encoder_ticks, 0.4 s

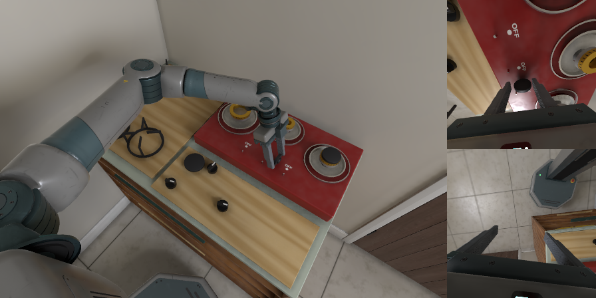R joints 91 75 -67 141 -71 105 -111, 360 -357 296, -1 0 -100, 0 100 0, 128. L joints 79 38 -87 86 92 -69 -33, 687 164 101, 6 -33 -94, 98 20 0, 59. Torso joints 711. Base. Camera 256 -64 827, 36 43 -83, 77 -64 0
3079,2900,1289,3652,1243,3239,780,128,2945,2482,1056,3031,3093,1265,1676,59,711,0,0,2048

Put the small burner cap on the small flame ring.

3080,2900,1289,3651,1243,3241,780,128,2835,2559,1155,3027,3220,1399,1504,59,711,0,0,2048
